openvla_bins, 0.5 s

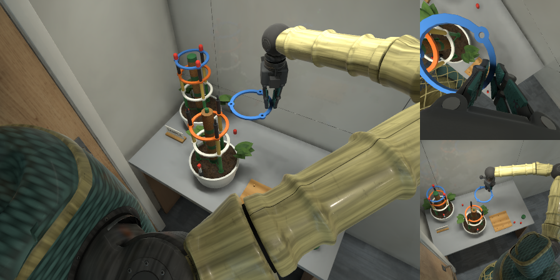R 215 -141 910, 10 63 77, 99 -1 -12, 16. Base. Camera 1051, -10 -63 -77

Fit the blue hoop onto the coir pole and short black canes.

39 114 94 128 130 131 0 128 128 128
